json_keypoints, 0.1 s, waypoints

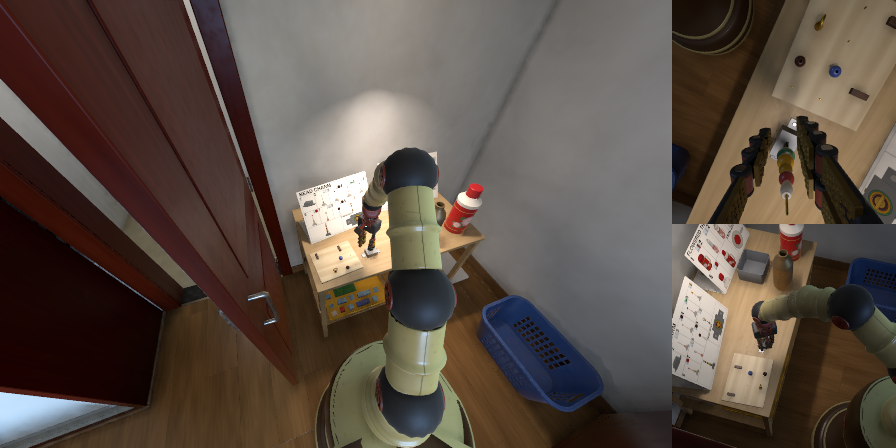R 577 -256 151, 0 -1 -100, 92 40 0, 31. Camera 49 155 1001, 61 -29 -73, -43 -90 0
{"arm": {"points": [577.1, -255.5, 270.7, 554.2, -266.3, 150.7, 600.7, -245.9, 150.7]}}

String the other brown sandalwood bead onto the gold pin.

{"arm": {"points": [573.4, -200.7, 218.9, 548.1, -203.7, 99.0, 598.5, -198.2, 98.9]}}
